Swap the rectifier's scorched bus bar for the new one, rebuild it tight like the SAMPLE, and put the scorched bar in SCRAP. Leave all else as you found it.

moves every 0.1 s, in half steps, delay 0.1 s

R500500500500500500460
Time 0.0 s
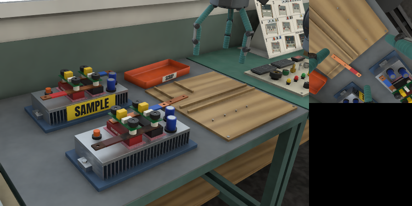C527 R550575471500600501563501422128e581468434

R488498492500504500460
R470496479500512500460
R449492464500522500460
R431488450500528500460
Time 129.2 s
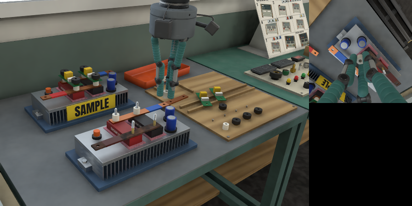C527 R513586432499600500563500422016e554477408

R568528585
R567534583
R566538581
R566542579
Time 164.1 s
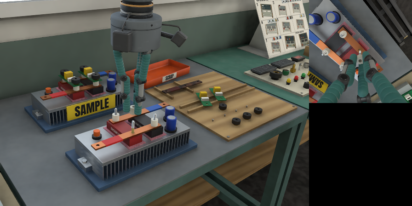C527 R492588412500600500563500422016e541485398

R498506501
R500518500
R500528500
R500534500
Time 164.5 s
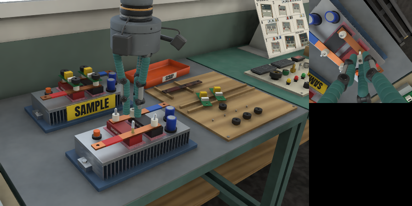C527 R492590412500600500563500422016e541485398

R500534500
R500534500
R500532500
R500528500
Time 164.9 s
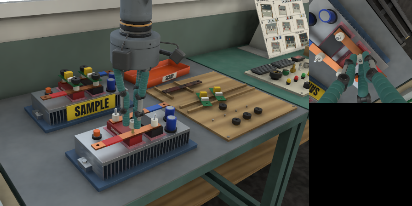C527 R492598412500600500563500422016e538489399

R500520500
hold
hold
R500502500499500498540
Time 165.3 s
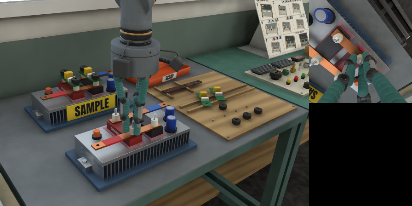C527 R492601412499600500563500422016e536491399

hold
R501502502500500500500
hold
hold
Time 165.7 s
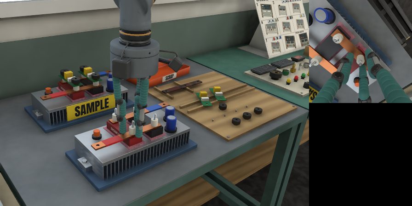C527 R492601412500600500563500422035e536491399

hold
hold
hold
R500496500
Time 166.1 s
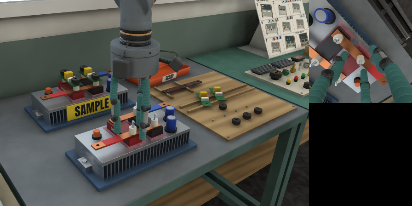C527 R492601412500600500563500422056e536491399

R500484500
R500470500
R500456500
R501448504500502500500
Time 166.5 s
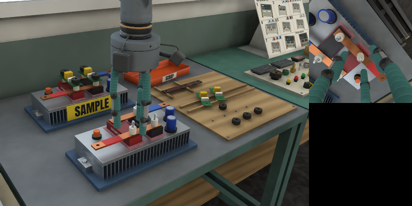C527 R492597412500600500563500422056e538489399

R512452519500508500500
R524462540500514500500
R541478566499522498500
R551492585499530498500
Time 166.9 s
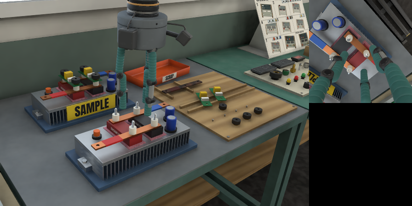C527 R496587418499600500557501418056e543483400

R556506592499532498500
R556512592500532500500
R555516590502532499500
R557518589501532497500
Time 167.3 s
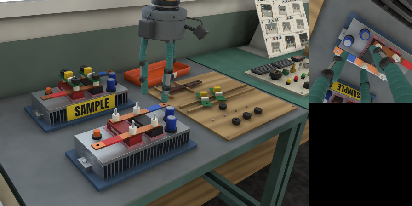C527 R508589437499600500535500406056e549481411

R556520592499532498500
R556522592500532500500
R555526590502532499500
R554526588502532499500
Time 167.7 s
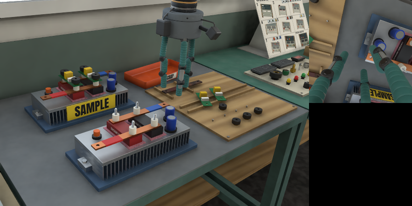C527 R520593457500600499512499401056e553482424

R552528589502530499500
R555530590502530499500e520524561
R554532588500532500500e521532563
R553532586500532500500
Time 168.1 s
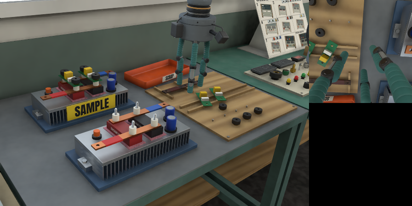C527 R533599476500600500489500401056e557486437

R552536583502530499500
R548538578502526499500
R536536559503520501500
R522530539503512501500
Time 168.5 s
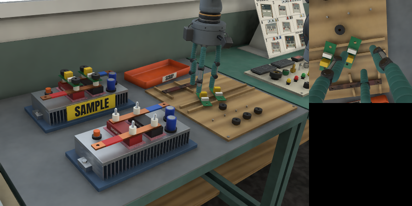C527 R544607493500600499468499405056e562494452

R509516518502506499500
hold
hold
R499500498
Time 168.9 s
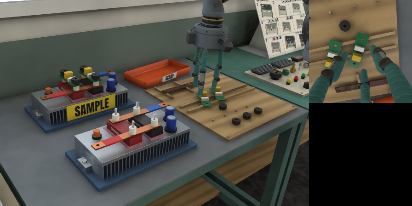C527 R546610497500600500464500407056e563497457

R500504500
R500526500
R499546498
R499548498
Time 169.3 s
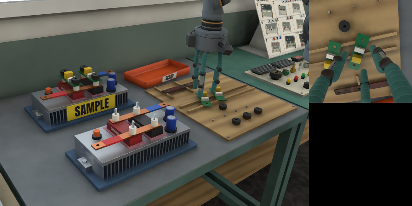C527 R546614496500600500464500407056e563499457

R498536501
R500518500
hold
hold
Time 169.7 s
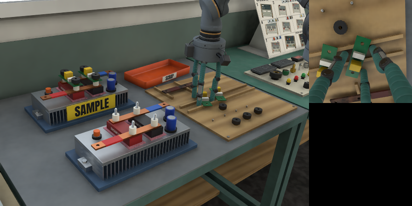C527 R546621496500600500464500407056e561504460

hold
R500500500500500500485
hold
hold
hold
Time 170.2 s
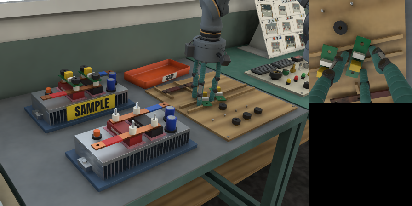C527 R546620496500600500464500407050e561503459

hold
hold
R501496502500500500496
R500478500
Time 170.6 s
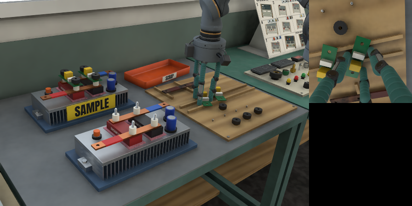C527 R546620496500600500464500407044e561503459

R497454497
R488438481500496500500
R475432465500492500500
R463438444500488500500
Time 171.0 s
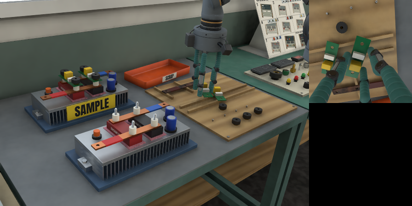C527 R544610494500600500466500406044e562497456

R453448430497486499500
R448458424499484498500
R446462423499482498500
R446468418498482501500
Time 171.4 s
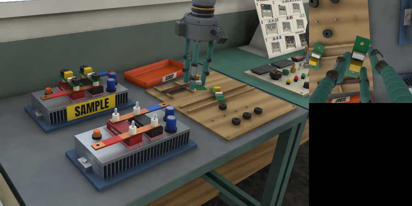C527 R533599479500600501476501403044e559489442

R446472418498482501500
R445474416498482501500
R444476417499482498500
R442480418500482500500
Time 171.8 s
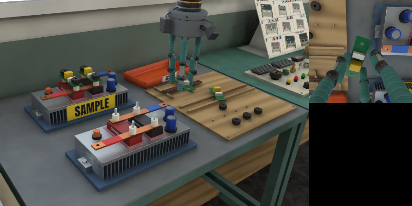C527 R521593461500600500490500401044e555484428

R442482418500482500500
R444484417498482501500
R444486417498482501500
R444492419498482501500
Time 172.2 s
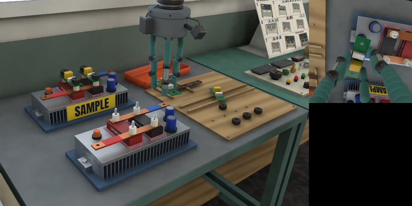C527 R509589444500600500503500400044e549483417

R448498424500484500500
R460508443500488500500
R474512461499492503500
R489510483499496503500
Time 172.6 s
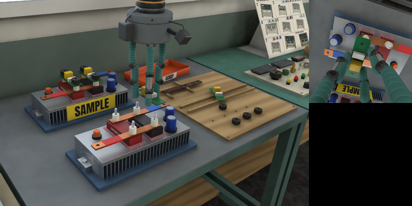C527 R498589429501600501514500401044e544485408

hold
R500500500
hold
R500502500
R500508500
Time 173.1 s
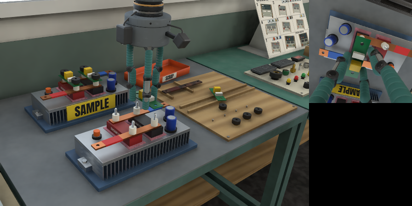C527 R498590428500600500515500401044e543485406

R500516500
R500520500
R500520500
R502516499
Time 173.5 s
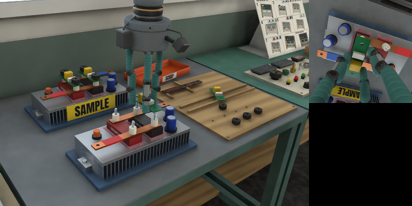C527 R497593428500600500515500401044e542487407

R500512500
R500512500
R500516500
R500518500
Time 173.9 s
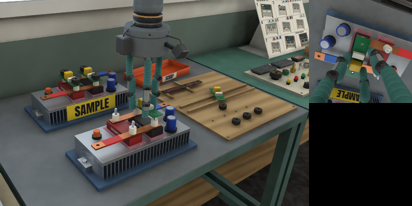C527 R497596428500600500515500401044e541488407

R500516500
R500510500
hold
hold
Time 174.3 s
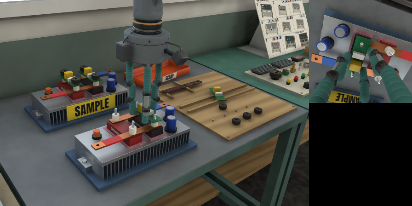C527 R498599428500600500515500401044e540490408

R500502500500500500512
hold
hold
hold
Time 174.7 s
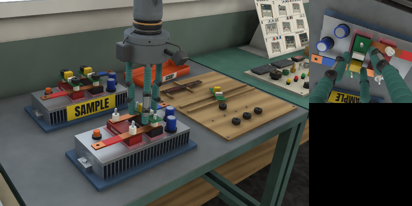C527 R498600428500600500515500401051e540490408

hold
hold
R500482500
R500450500
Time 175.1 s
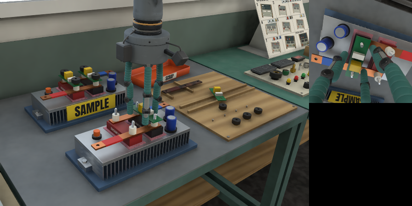C527 R498599428500600500515500401056e540490408

R507436512500502500500
R520448529500506500500
R537472550499510498500
R554494571499512498500
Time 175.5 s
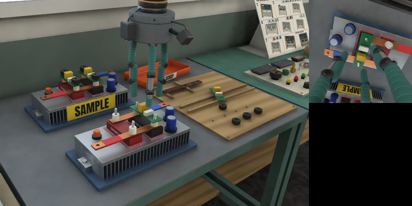C527 R500588431499600500512500401056e545484408

R561506583500514500500
R564514586500516500500
R564518585499516498500
R564522585499516498500
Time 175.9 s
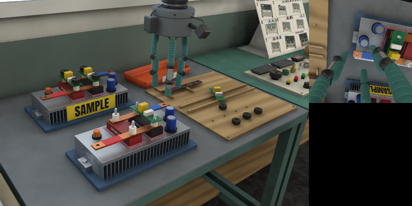C527 R514590449500600500501500400056e551482417

R564524585500516500500
R562526585502516499500
R561528583502516499500
R561528583500516500500
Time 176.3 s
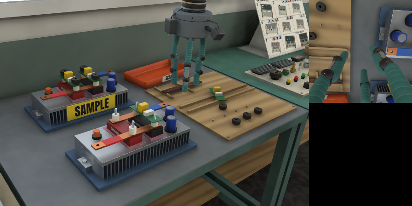C527 R528595467500600500489500401056e556483430

R563528583500516500500
R563530583502514499500
R561530583502514499500
R560530582500516500500
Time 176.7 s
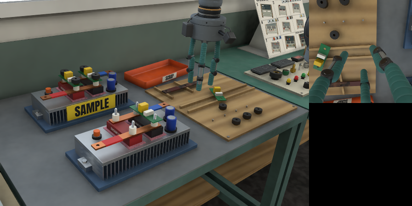C527 R542602485500600500478500402056e561488445

R560532582500516500500
R559532580502514499500
R551526568503512501500
R538520552503510501500
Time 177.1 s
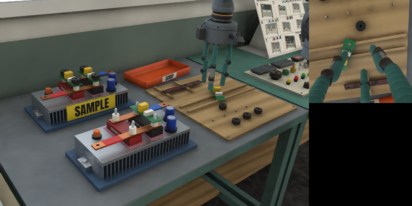C527 R555608502500600499468499405056e568494460

R523514532502506499500
R510506513
hold
hold
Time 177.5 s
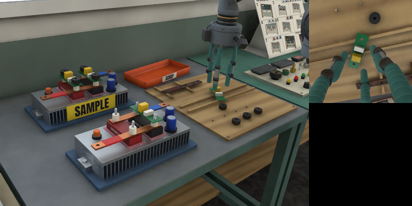C527 R559611508500600500464500407056e572498466

hold
R500524500
R500548500
R498550501
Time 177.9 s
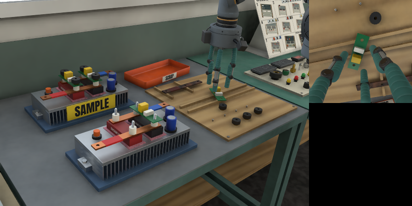C527 R559614508500600500464500407056e571499466

R499536503
R500518500
hold
hold
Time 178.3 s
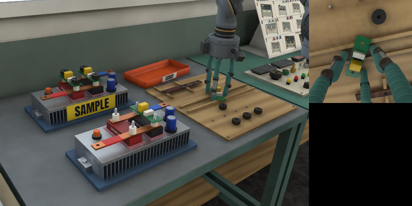C527 R559621508500600500464500407056e570504469

hold
R500500500500500500485
hold
hold
hold
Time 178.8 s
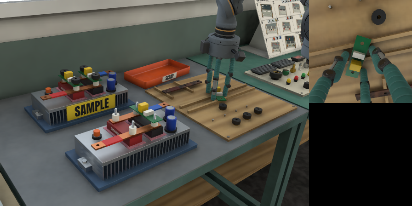C527 R559621508500600500464500407048e570504469

R500496500
R500476500
R497454497500498500496
R484440481500496500500
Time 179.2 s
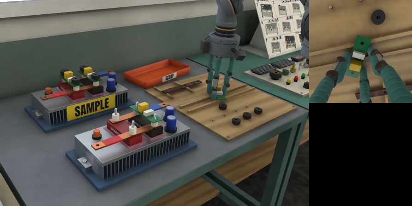C527 R559619508500600500464500407044e571503468

R469436459500494500500
R452442439500490500500
R440452425499488498500
R434460419497488499500
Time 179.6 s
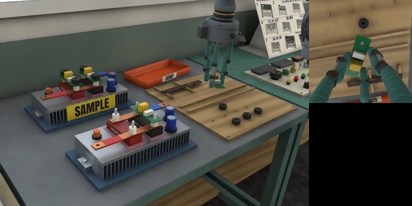C527 R553606500499600501469501405044e568493458

R435466418497486499500
R435470416498486501500
R435472416500486500500
R432474415500486500500
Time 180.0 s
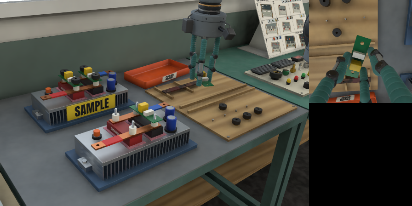C527 R538598483500600500478500402044e561486443

R432478415497486499500
R430480416498486501500
R430480416498486501500
R432482415500486500500
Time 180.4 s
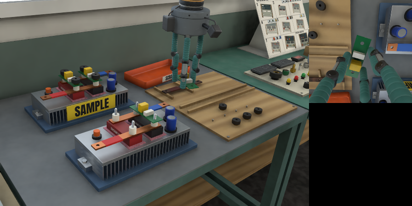C527 R523592464500600500489500401044e555483429

R432484415500486500500
R431486413498486501500
R431488413498486501500
R431492413500486500500
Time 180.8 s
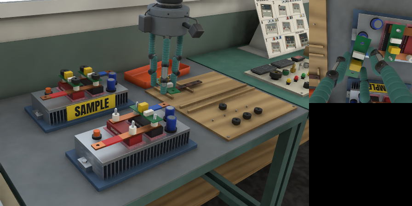C527 R508589446501600500499500400044e548483417

R432494415501486502500
R432498415499486503500
R437504422499486503500
R450512440498490501500
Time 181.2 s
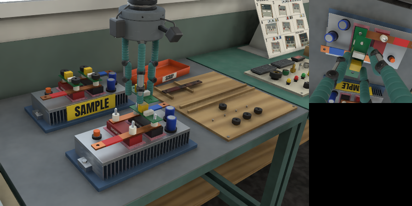C527 R493587427501600501509500400044e541486407

R467518461498494501500
R483514483
R494504496
hold
